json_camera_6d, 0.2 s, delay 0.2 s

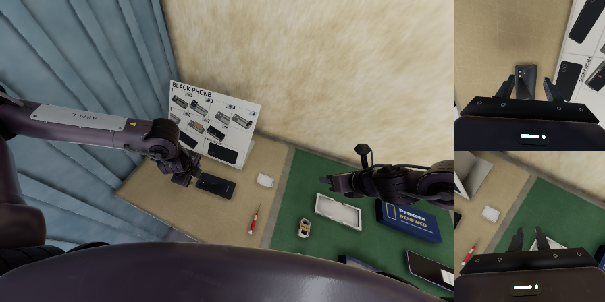R 345 96 554, -9 11 99, 99 -13 10, 25. L -125 86 617, 6 30 95, 37 -89 26, 60. Base. Head 5 54. Camera 1513, 0 -59 -81
{"right": {"position": [0.345, 0.096, 0.554], "rotation": [-0.143, -0.985, 0.093, 0.986, -0.134, 0.100], "gripper": 0.025}, "left": {"position": [-0.125, 0.086, 0.617], "rotation": [-0.929, -0.334, 0.159, 0.365, -0.894, 0.260], "gripper": 0.060}, "base": [0.000, 0.000, 0.000], "head": [0.089, 0.942]}

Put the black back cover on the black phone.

{"right": {"position": [0.345, 0.096, 0.553], "rotation": [-0.143, -0.985, 0.093, 0.986, -0.133, 0.100], "gripper": 0.025}, "left": {"position": [-0.164, 0.065, 0.583], "rotation": [-0.925, -0.323, 0.198, 0.344, -0.935, 0.081], "gripper": 0.060}, "base": [0.000, 0.000, 0.000], "head": [0.091, 0.943]}
